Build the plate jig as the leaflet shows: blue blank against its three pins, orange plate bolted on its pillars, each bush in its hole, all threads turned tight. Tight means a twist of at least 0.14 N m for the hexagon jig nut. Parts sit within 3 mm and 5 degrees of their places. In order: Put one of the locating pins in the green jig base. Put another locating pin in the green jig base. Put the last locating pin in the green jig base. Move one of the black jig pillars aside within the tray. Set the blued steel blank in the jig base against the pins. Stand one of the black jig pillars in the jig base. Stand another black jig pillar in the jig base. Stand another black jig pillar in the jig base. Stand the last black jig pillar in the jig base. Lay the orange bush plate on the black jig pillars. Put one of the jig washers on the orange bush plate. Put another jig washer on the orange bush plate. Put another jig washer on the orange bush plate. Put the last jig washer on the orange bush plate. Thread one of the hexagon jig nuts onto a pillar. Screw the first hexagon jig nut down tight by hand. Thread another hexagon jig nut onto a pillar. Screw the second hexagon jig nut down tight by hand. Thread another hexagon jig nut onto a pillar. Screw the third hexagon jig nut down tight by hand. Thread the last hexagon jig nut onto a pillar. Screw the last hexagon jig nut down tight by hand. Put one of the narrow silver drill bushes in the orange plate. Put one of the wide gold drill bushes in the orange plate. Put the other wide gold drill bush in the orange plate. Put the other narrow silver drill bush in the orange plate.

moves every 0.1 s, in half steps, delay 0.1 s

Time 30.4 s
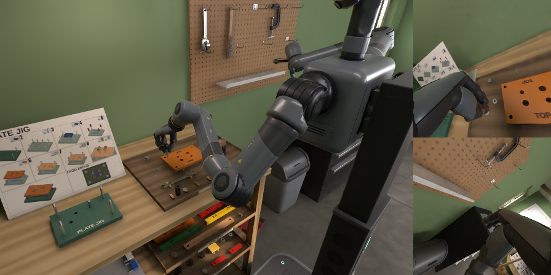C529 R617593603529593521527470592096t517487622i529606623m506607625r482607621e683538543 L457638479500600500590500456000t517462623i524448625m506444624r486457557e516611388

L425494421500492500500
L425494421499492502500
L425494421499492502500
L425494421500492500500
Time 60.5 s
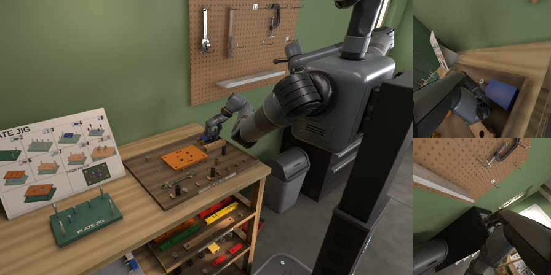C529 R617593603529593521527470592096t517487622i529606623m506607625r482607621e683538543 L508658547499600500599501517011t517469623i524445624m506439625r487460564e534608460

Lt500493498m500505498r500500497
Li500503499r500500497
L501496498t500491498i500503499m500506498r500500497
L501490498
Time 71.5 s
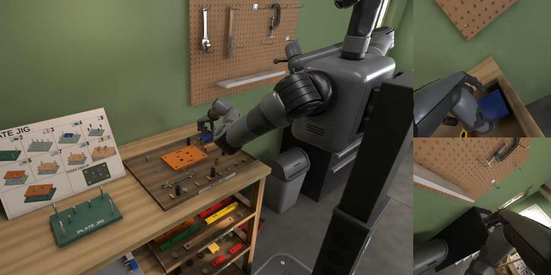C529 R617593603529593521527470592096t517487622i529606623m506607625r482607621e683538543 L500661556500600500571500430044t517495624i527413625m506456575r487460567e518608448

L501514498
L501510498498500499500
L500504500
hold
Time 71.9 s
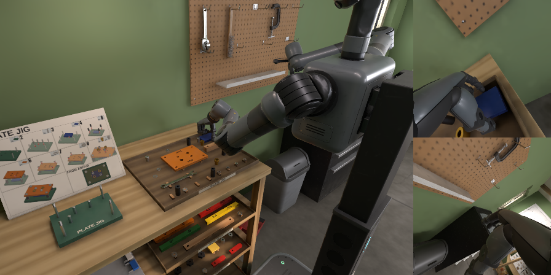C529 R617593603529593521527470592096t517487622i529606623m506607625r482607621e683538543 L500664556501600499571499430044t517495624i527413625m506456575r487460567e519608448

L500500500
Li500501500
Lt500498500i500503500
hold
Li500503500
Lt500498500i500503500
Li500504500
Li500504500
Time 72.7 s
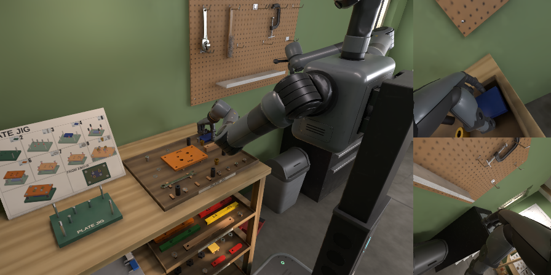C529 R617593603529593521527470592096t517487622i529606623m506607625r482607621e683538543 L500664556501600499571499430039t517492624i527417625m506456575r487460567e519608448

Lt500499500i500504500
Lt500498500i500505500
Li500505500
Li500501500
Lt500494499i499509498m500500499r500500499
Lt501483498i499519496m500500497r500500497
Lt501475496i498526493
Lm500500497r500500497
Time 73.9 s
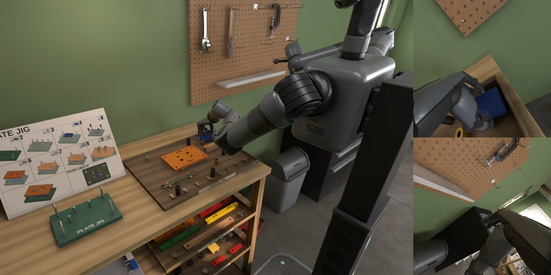C529 R617593603529593521527470592096t517487622i529606623m506607625r482607621e683538543 L500664556501600499571499430033t515489624i526424625m506456570r487460561e519608448

L500496500m500500497r500499497
L500486500
L500470500m500500497r500499498
L498450496
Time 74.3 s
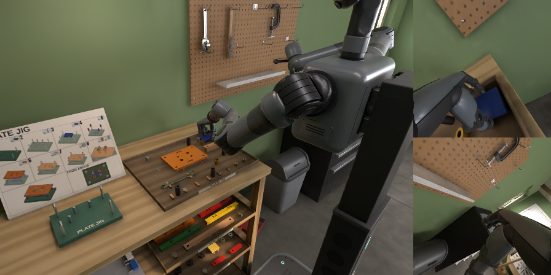C529 R617593603529593521527470592096t517487622i529606623m506607625r482607621e683538543 L500664556501600499571499430033t515489624i526424625m506456566r487459558e519608448

L492436487
L477438466t506472495m500499498r500499499e467496466
L460448445e461498447
L445466425500500500500e461502428
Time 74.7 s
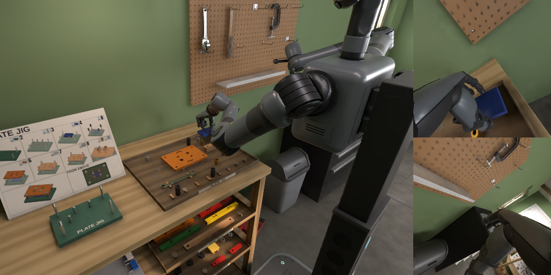C529 R617593603529593521527471592096t517487622i529606623m506607625r482607621e683538543 L498653553501600499571499430033t515489624i526424625m506456564r487458557e515607444

L438478413e466502417
L434486408e471502413
L436488409e475496416
L436490409499500502500e477492415
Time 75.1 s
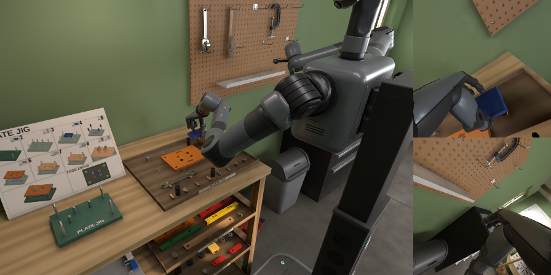C529 R617593603529593521527470592096t517487622i529606623m506607625r482607621e683538543 L485648536501600500571499430033t517489624i526424625m506455563r486458556e507608428

L436490409e481486417
L436490409e484482420
L434490408e488478420
L436490409e491476424
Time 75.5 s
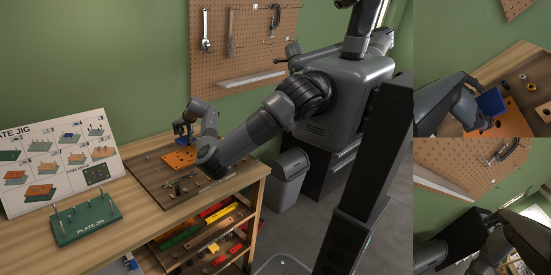C529 R617593603529593521527470592096t517487622i529606623m506607625r482607621e683538543 L471647516500600499571499430033t517489624i526424625m506455563r486458556e503605409

L436490412e494472426
L436490412e494468429
L436490412e497464433
L436490409e499462437
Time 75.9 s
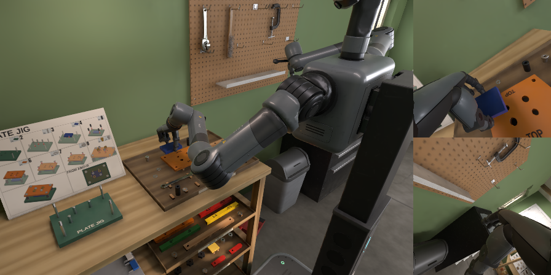C529 R617593603529593521527470592096t517487622i529606623m506607625r482607621e683538543 L457646497500600499571499430033t517489624i526424625m506455563r486458556e502600393

L436490409e501460441
L436490409e502458446
L436490412e503458452
L436490412e503456456
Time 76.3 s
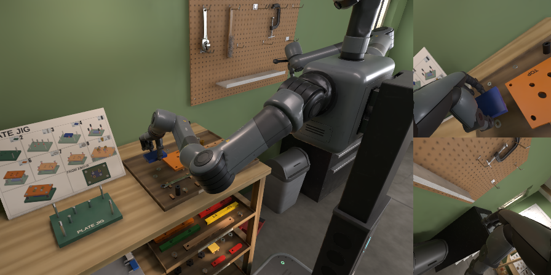C529 R617592603529593521527470592096t517487622i529606623m506607625r482607621e683538543 L443645478501600499571499430033t517489624i526424625m506455563r486458556e502592381

L437490410
L437488410
L436488409
L436490412
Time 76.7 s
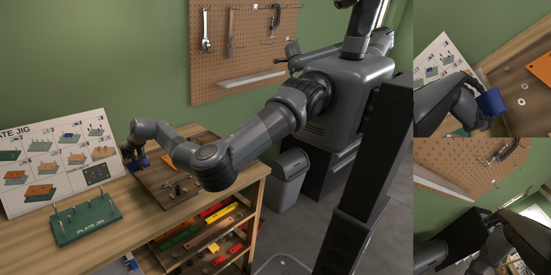C529 R617593603529593521527470592096t517487622i529606623m506607625r482607621e683538543 L428644459501600499572499430033t517489624i526424625m506455563r486458556e502583373

L436490412
L436490412
L436490412501500503500
L437490410
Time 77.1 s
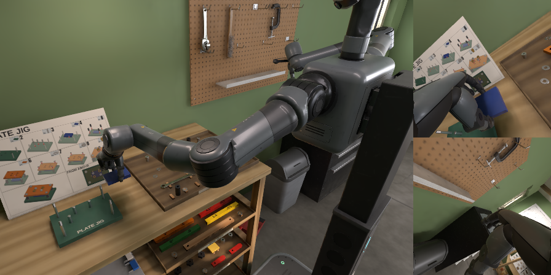C529 R617593603529593521527470592096t517487622i529606623m506607625r482607621e683538543 L414643439501600499572499430033t517489624i526424625m506455563r486458556e502578370

L439494411
L444500422
L454510436
L468520454
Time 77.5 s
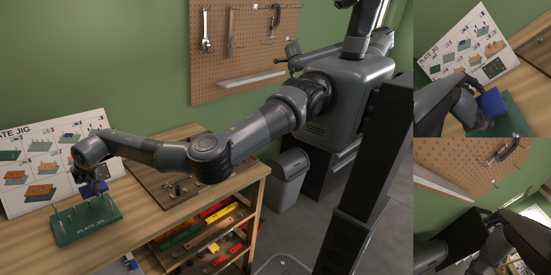C529 R617592603529593522527470592096t517487622i529606623m506607625r482607621e683538543 L401642421500600500572500430033t517489624i526424625m506455563r486458556e500578374

L481528471
L492528487
L499522497500498500500
L502514501
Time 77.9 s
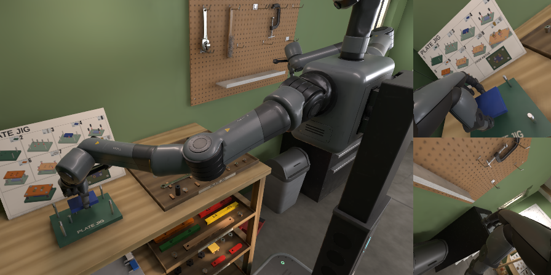C529 R617593603529593521527470592096t517487622i529606623m506607625r482607621e683538543 L395649414500600499572500430033t517489624i526424625m506455563r486458556e497582380

L503510499
L501502498
L500498500
L502498501
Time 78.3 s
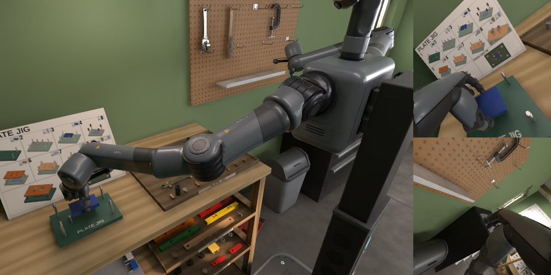C529 R617593603529593521527470592096t517487622i529606623m506607625r482607621e683538543 L395652414500600499572500431033t517489624i526424625m506455563r486458556e497583382

hold
hold
hold
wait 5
L503492499
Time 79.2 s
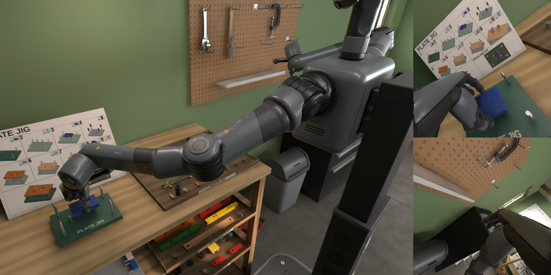C529 R617593603529593521527470592096t517487622i529606623m506607625r482607621e683538543 L395652414500600499572500431033t517489624i526424625m506455563r486458556e497583382

hold
hold
hold
L503498499499500502500
L504502498498500503500
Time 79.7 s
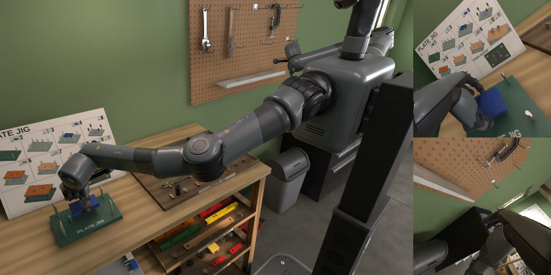C529 R617593603529593521527470592096t517487622i529606623m506607625r482607621e683538543 L396652414500600499572500431033t517489624i526424625m506455563r486458556e497583381

L505504496498500503500
L504502498498498503500
L502508501
L503516499
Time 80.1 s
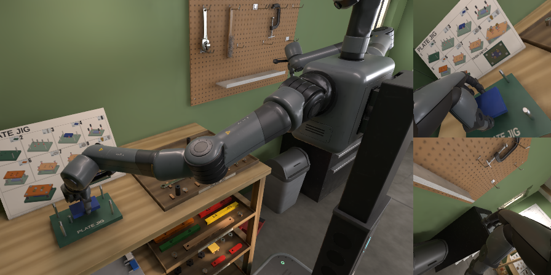C529 R617593603529593521527470592096t517487622i529606623m506607625r482607621e683538543 L396653413498600498573500431033t517489624i526424625m506455563r486458556e498584380

L502520501
L500520500
L500516500
L500512500
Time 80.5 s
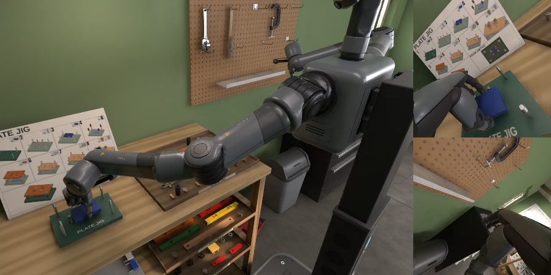C529 R617593603529593521527470592096t517487622i529606623m506607625r482607621e683538543 L396658413498600498573500431033t517489624i526424625m506455563r486458556e498586382

L497506501
L494500501
L494498501
L496498502
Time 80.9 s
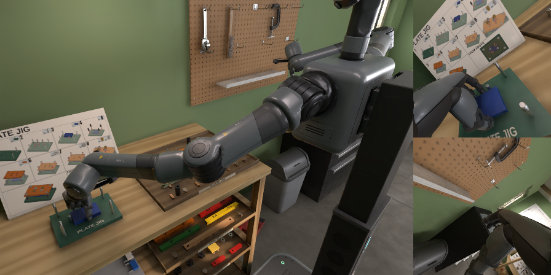C529 R617592603529593521527470592096t517487622i529606623m506607625r482607621e683538543 L395661413497600498573500431033t517489624i526424625m506455563r486458556e497587385

L497498501
L500502500t503479497i498521495
L500500500t501493500i499507499
Lt500501500i500499500
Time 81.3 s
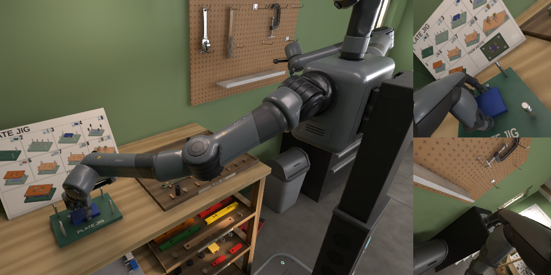C529 R617593603529593521527470592096t517487622i529606623m506607625r482607621e683538543 L394662414497600498573500431033t517489624i526424625m506455563r486458556e496587388

Lt500501500i500499500
Lt500501500i500498500
Lt500501500i500498500
Lt500504500i501493500m500500502r500501502
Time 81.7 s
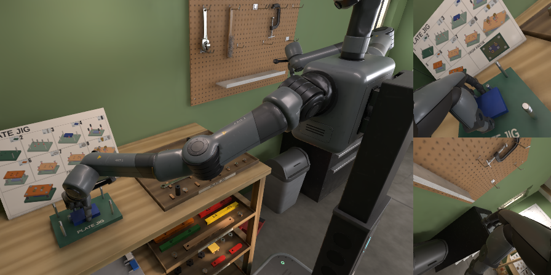C529 R617593603529593521527470592096t517487622i529606623m506607625r482607621e683538543 L394661414497600498573500431037t517492624i526421625m506455563r486458556e496587388

Lt500505500i501492500m500500506r500501505
Lt500502500m500502507r500501505
Lm500501507r500501506
Lm500500506r500501505
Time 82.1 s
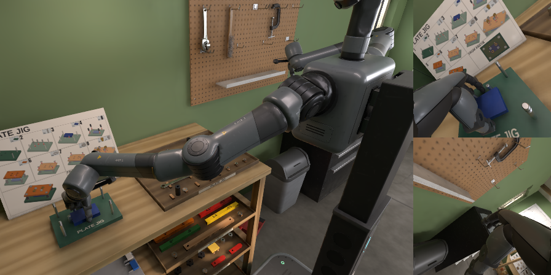C529 R617593603529593521527470592096t517487622i529606623m506607625r482607621e683538543 L394661414497600498573500431045t516496624i527414625m506456568r487459561e496587388

Lt500499500r500501504
hold
Lm500500501r500500501
hold
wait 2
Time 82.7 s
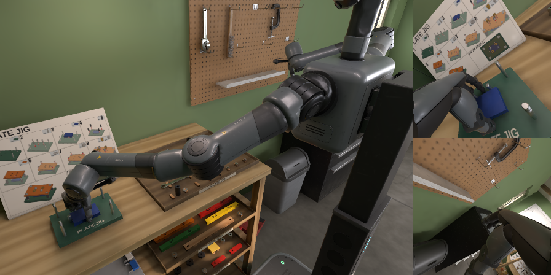C529 R617593603529593521527470592096t517487622i529606623m506607625r482607621e683538543 L394661413497600498573500431044t517495624i527413625m506456575r487460566e496587388

L500500500
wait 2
L500496500
L503492499
L503482499
L503474499
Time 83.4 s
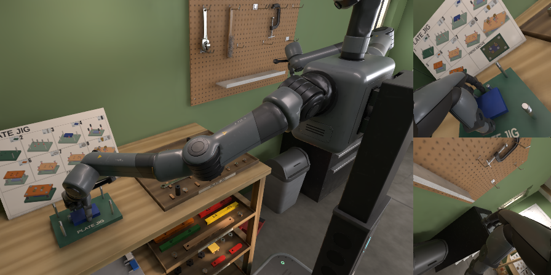C529 R617593603529593521527470592096t517487622i529606623m506607625r482607621e683538543 L395660413497600497573500431044t517495624i527413625m506456575r487460566e496587387

L501460498
L500446500e504470469
L502438501
L502436501
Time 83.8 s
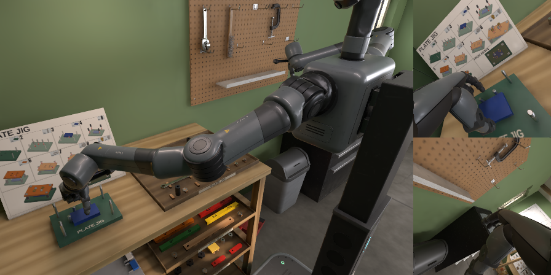C529 R617593603529593521527470592096t517487622i529606623m506607625r482607621e683538543 L395651413497600497573500432044t517495624i527413625m506456575r487460566e497583381

L500450500500502500500
L500468500
L500484500
hold
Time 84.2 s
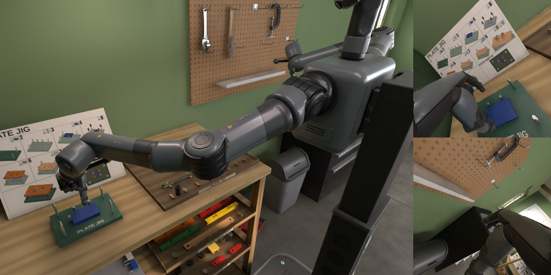C529 R617593603529593521527470592096t517487622i529606623m506607625r482607621e683538543 L395642413497600497572500431044t517495624i527413625m506456575r487460566e498578377

L500498500
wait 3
Li500499500m500500501
Lt500504500i501494500m500499511
Lt500511500i501491500m500490531
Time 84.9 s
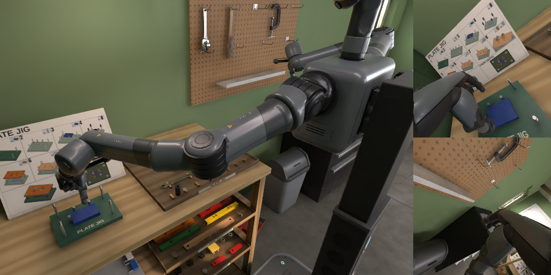C529 R617593603529593521527470592096t517487622i529606623m506607625r482607621e683538543 L395641413497600497572500431044t517495624i527413625m506456575r487460566e498578377

Lt500514499i501485499m500462545
Lt501513498i501490499m500441535
Li501493499m500457517
Lt500504499i500496499m500476501
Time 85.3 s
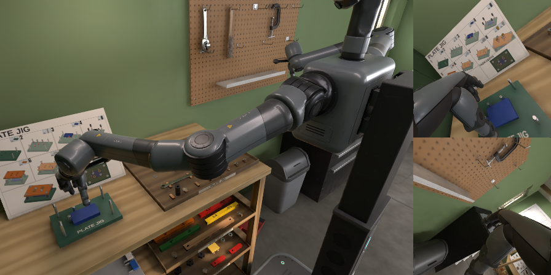C529 R617593603529593521527470592096t517487622i529606623m506607625r482607621e683538543 L395641413497600498572500431083t517509623i529397625m506421623r487460566e498578377

Lm500489499
hold
Lt500497501m500500499
L509498504t500488502i499506502m500508500
